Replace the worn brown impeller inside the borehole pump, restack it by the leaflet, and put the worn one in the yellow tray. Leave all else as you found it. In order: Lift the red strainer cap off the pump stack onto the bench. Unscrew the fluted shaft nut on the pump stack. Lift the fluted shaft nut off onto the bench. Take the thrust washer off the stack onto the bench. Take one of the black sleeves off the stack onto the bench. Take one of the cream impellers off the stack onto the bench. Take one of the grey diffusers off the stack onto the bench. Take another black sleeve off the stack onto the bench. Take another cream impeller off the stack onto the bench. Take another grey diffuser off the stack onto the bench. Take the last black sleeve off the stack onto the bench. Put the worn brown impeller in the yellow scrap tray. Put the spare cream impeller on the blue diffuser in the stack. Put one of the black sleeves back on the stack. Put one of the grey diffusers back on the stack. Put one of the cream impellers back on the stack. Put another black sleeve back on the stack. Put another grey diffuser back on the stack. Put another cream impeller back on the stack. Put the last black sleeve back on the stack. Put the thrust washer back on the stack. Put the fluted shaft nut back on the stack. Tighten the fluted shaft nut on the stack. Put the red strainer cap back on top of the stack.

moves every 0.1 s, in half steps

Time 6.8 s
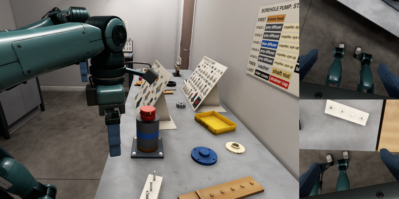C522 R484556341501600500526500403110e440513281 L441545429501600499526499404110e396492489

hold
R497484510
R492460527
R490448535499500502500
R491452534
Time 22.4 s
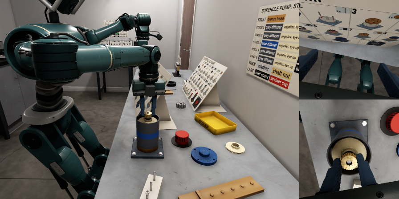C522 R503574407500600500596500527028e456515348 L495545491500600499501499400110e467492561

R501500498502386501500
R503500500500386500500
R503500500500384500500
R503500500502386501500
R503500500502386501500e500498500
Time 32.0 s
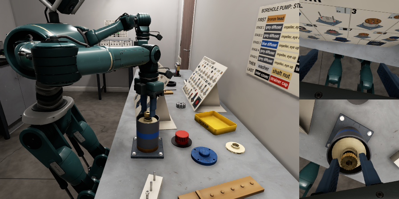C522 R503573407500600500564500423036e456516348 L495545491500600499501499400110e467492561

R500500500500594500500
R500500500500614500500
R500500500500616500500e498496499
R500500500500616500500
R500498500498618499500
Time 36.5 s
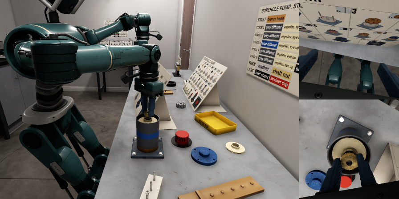C522 R503573406500600499429500571028e456515348 L495545491500600499501499400110e467492561

R502500501503382500500e498500499
R502500501502384501500
R502500501502382501500
R502500501502382501500
R502500501502382501500e500500500
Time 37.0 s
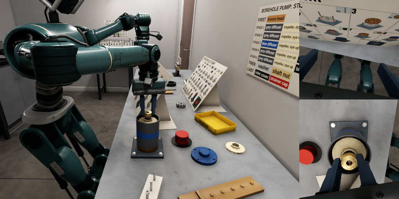C522 R503573406501600500405500468028e456516348 L495545491500600499501499400110e467492561

R502500501502382501500
R502500501502382501500
R502500501502384501500e500498500
R502500501502384501500
R500500500500382500500
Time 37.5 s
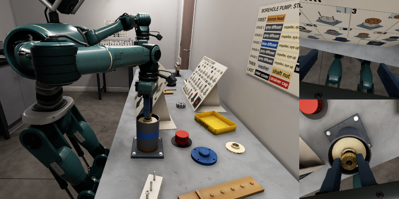C522 R503573406500600500487500401028e456516348 L495545491500600499501499400110e467492561

R500500500500382500500
R500500500502382501500
R500500500502390501500e498494499
R500500500500430500500
R500500500500476500500
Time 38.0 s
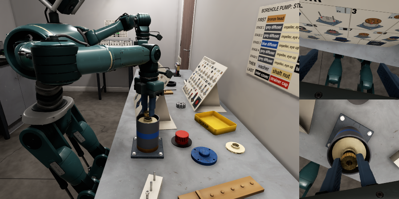C522 R503573407500600500567500426028e456516348 L495545491500600499501499400110e467492561

hold
hold
R500500500500504500510
R500500500500514500508
R500500500500552500500
R500500500500594500500
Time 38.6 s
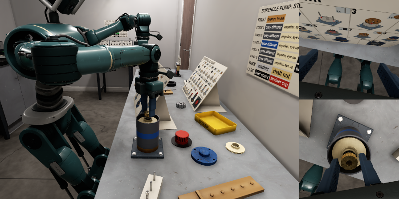C522 R503573407500600500552500414036e456516348 L495545491500600499501499400110e467492561

R500500500500614500500
R500500500500618500500
R500500500498618499500e498492499
R500500500498616499500
R500500500500618500500
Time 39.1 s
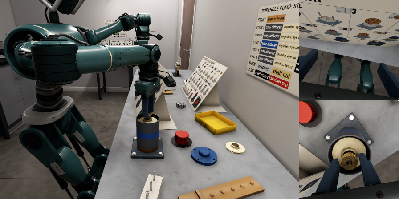C522 R503573407500600500447500415036e456516348 L495545491500600499501499400110e467492561

R500500500500616500500
R500500500500618500500
R500500500500618500500e498496499
R500500500498618499500
R500500500498618499500
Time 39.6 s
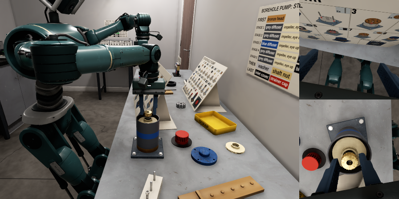C522 R503573407500600500400500510036e456516348 L495545491500600499501499400110e467492561

R500500500500618500500
R500500500500616500500e498496499
R500500500500616500500
R500498500500616500500
R500500500499618502500e500494500
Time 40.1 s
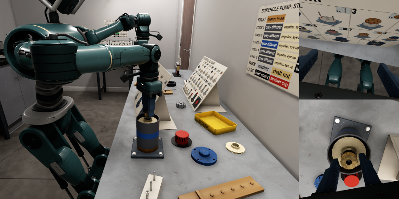C522 R503573407500600500464500593036e456516348 L495545491500600499501499400110e467492561

R500500500497618500500
R500500500498616499500
R500500500498618499500
R500500500500618500500e498496499
R500500500500618500500
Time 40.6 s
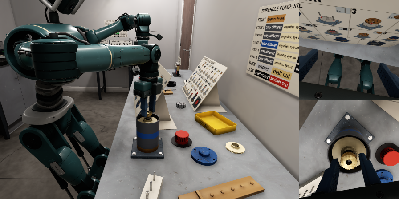C522 R503573407500600500568500573036e456515348 L495545491500600499501499400110e467492561

R500500500500618500500
R500500500498620499500e500496500
R500500500498618499500
R500500500500608500500
R500500500499568502500
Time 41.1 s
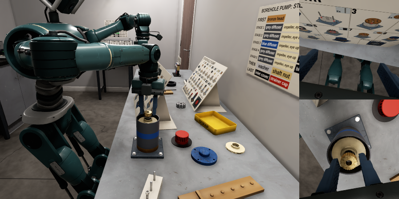C522 R503573407501600500596500473036e456514348 L495545491500600499501499400110e467492561

R500500500499524502500
hold
hold
R500500500501496498487
R500500500501486498500
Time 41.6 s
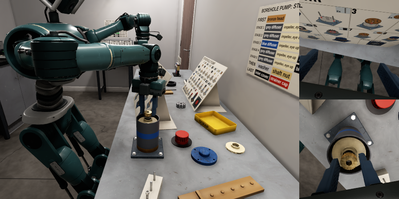C522 R503573407500600500593500464032e456514348 L495545491500600499501499400110e467492561

R500500500500446500500e498496499
R501500498500404500500
R501500498502386501500
R501500498502384501492
R501500498500382500500e500500500
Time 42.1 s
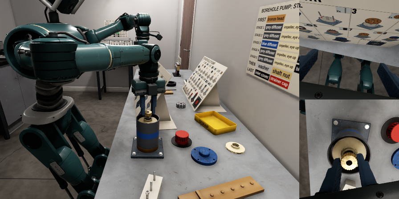C522 R503573407500600501590500544028e456515348 L495545491500600499501499400110e467492561

R503500500500382500500
R503500500500382500500
R503500500500384500500e502500501
R503500500500384500500
R503500500503382500500
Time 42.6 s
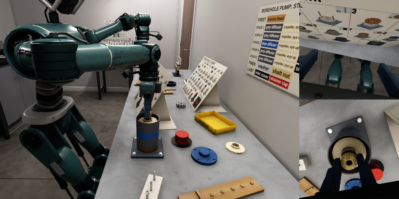C522 R503573407500600500500500600028e456515348 L495545491500600499501499400110e467492561

R503500500503382500500e498500499
R502500501501384498500
R502500501500382500500
R502500501502382501500
R502500501502382501500e500498500
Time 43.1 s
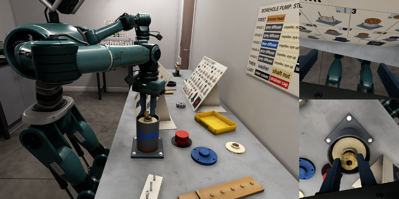C522 R503573406500600499410500544028e456516348 L495545491500600499501499400110e467492561

R502500501502382501500
R502500501502380501500
R502500501502384501500
R502500501502382501500
R502500501502382501500e498496499
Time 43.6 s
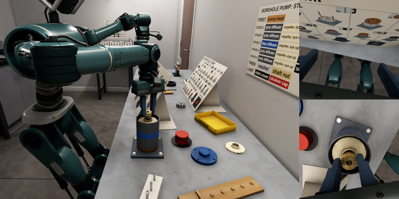C522 R503573406501600500421500438028e456517348 L495545491500600499501499400110e467492561

R502500501502382501500
R502500501502382501500
R502500501502382501500
R500500500500384500500
R500500500500382500500e500498500
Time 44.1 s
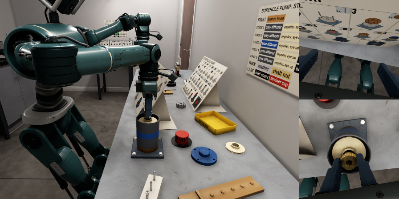C522 R503573407500600500521500402028e456517348 L495545491500600499501499400110e467492561

R500500500502390501500
R500500500500432500500
R500500500500476500500
hold
hold
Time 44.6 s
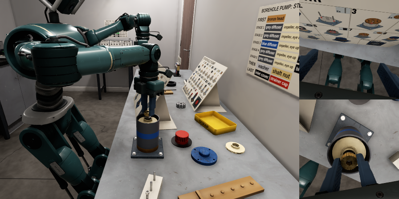C522 R503573407500600500568500426028e456517348 L495545491500600499501499400110e467492561

R500500500500504500510
R500500500500514500508
R500500500500554500500
R500500500500594500500
R500500500500614500500e498496499
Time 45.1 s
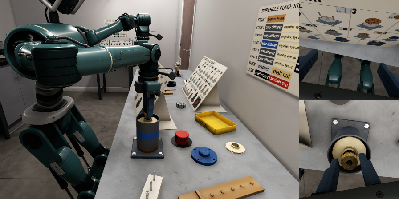C522 R503573407500600500523500403036e456517348 L495545491500600499501499400110e467492561

R500500500500618500500
R500500500498616499500
R500500500498618499500e498494499
R500500500500618500500
R500500500500618500500
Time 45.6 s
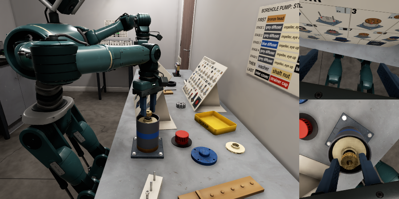C522 R503573407500600500423500436036e456516348 L495545491500600499501499400110e467492561

R500500500500618500500
R500500500500618500500e500496500
R500500500500618500500
R500500500498618499500
R500502500497618500500e500496500
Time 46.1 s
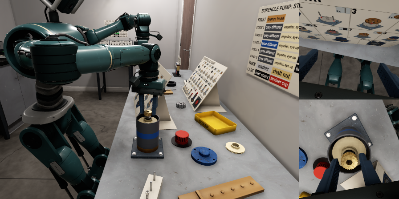C522 R503573407500600500409500542036e456516348 L495545491500600499501499400110e467492561

R500500500499616502500
R500498500500616500500
R500500500498618499500
R500500500498620499500e498494499
R500500500498620499500
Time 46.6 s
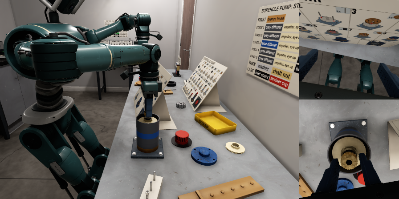C522 R503573407500600500498500600036e456515348 L495545491500600499501499400110e467492561

R500500500500618500500
R500500500500616500500
R500500500500616500500e502494504
R500500500498616499500
R500500500498618499500
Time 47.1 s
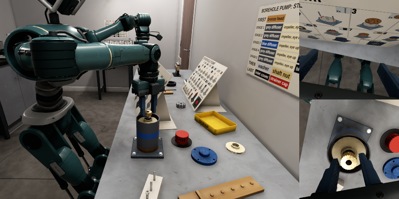C522 R503573407500600500588500547036e456514348 L495545491500600499501499400110e467493561

R500500500500618500500
R500500500500618500500e500494500
R500500500499608502500
R500500500500568500500
R500500500500526500500
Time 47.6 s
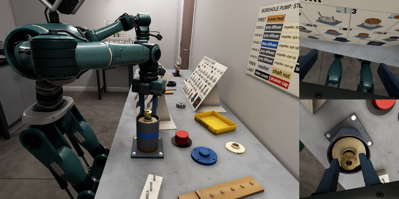C522 R503573407500600500593500463036e456513348 L495545491500600499501499400110e467492561

R500500500
hold
R500500500500498500487
R500500500500496500500
R500500500500488500500
R500500500500450500500
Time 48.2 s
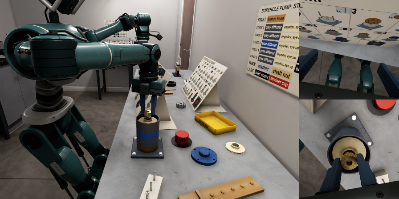C522 R503573407500600500594500467028e456514348 L495545491500600499501499400110e467492561

R500500500500410500500
R501498498500390500493e500498500
R501498498502388501500
R503498500502390501500
R503498500500390500500
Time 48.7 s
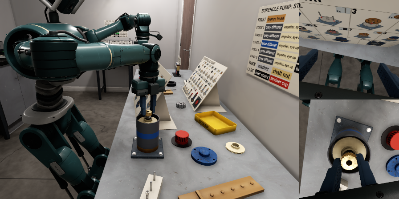C522 R503573407500600500581500559028e456514348 L495545491500600499501499400110e467492561

R503498500501388498500e498500499
R503496500501388498500
R503496500500388500500
R503496500503388500500
R502496501503388500500e497494497
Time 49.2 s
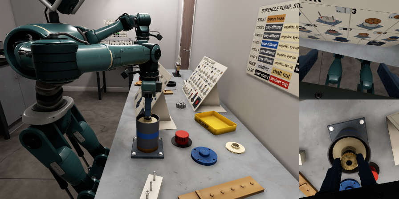C522 R503573406499600500488500599028e456515348 L495545491500600499501499400110e467492561

R502496501501388498500
R502496501500388500500
R502498501502388501504
R500498500502390501500
R500500500503390500500
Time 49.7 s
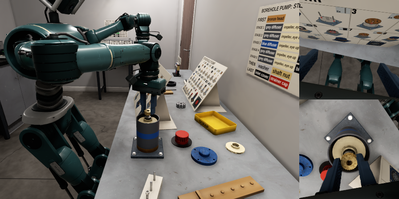C522 R503572407500600500408500539028e456515348 L495545491500600499501499400110e467492561

R500500500502388501500e500498500
R500498500500388500500
R500498500500388500500
R500498500500394500500
R500498500502438501500
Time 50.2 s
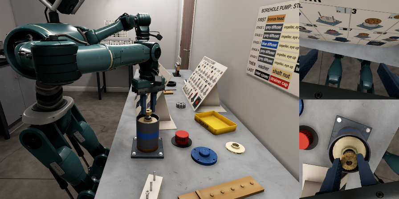C522 R503572407500600500420500439028e456516348 L495545491500600499501499400110e467492561

R500500500500478500500
hold
R500500500500500500500
R500498500
R500492500
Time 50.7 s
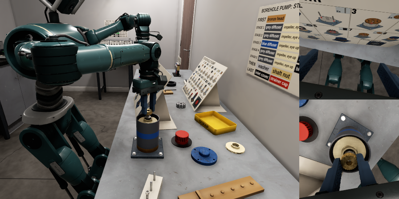C522 R503571407500600500427500432028e456516348 L495545491500600499501499400110e467492561

R496482502
R483470515500492500500
R468466531500482500500e503480505
R451492545500472500500e508486509
R439524556500468500500
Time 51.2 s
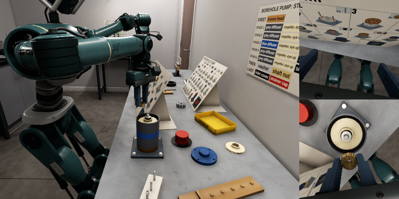C522 R495567414501600500438500421028e457513349 L495545491500600499501499400110e467492561

R434540560502466501500
R435544558502466501500
R444560550500470500500
R456578539500476500500
R474592523502486501500
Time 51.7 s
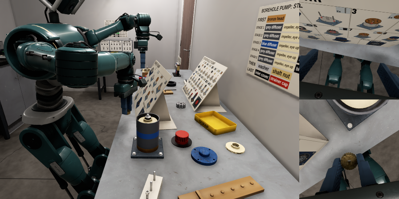C522 R480585428500600500462500408028e463519355 L495545491500600499501499400110e467492561

R490600510502494501500
R499600502500498500500e505546509
R500594500e506540512
R498570499e502532510
R498542499e501520506
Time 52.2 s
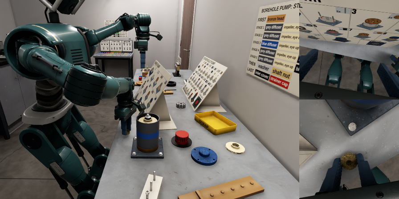C522 R479608428500600500463500407028e465532358 L495545491500600499501499400110e467492561

R500524500
R500514500500500500510
R500506500
hold
hold
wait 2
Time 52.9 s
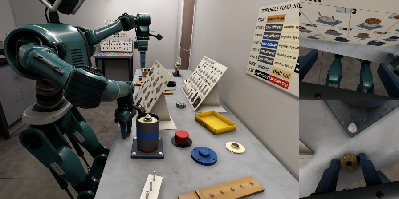C522 R479611428500600500463500407038e465533358 L495545491500600499501499400110e467492561

R500484500
R500464500
R500438500
R501418498500502500492
R508408493500506500500
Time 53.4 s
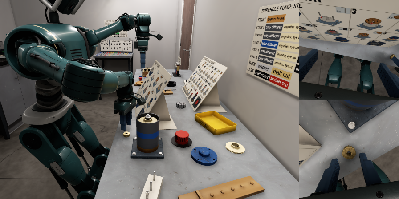C522 R479598428500600500463500407034e465527356 L495545491500600499501499400110e467492561

R516408487500512500500
R526412477500524500500
R538420466500536500500e479458481
R548432456500546500500
R557440451500552500500
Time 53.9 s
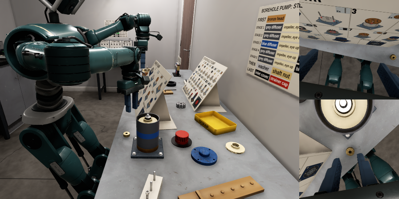C522 R488575421500600500439501421030e459516351 L495545491500600499501499400110e467492561

R560446448499556502500
R559456445499556502500
R552494452498550499500
R540532463498538499500
R523548478500522500500
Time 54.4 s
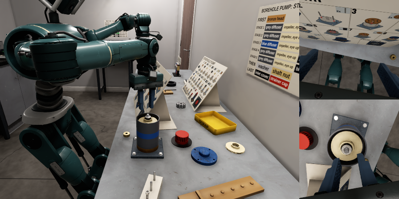C522 R502570407500600500409500458030e456515348 L495545491500600499501499400110e467492561

R508544493
R500530500
R499516502
hold
R500502500500500500488
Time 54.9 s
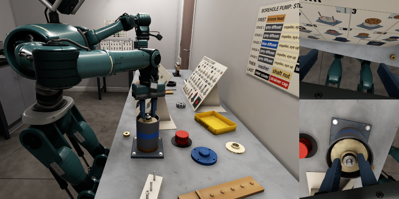C522 R503577407500600500408500460030e456518348 L495545491500600499501499400110e467492561

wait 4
R500500500500500500495
hold
hold
R500480500e498488499
R503458500e500476503
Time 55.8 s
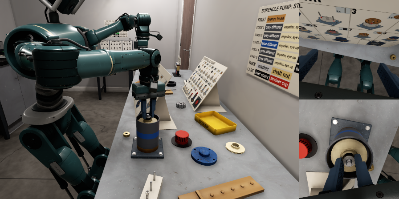C522 R503575406500600500408500461021e456517348 L495545491500600499501499400110e467492561

R516438490
R534436476
R557476461
R571526449
R575554448
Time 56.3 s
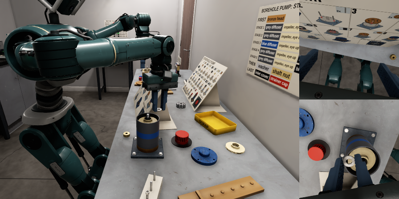C522 R515567398499600501408499461021e458514350 L495545491500600499501499400110e467492561

R573564448
R566574453
R558582459
R542594470
R529604480
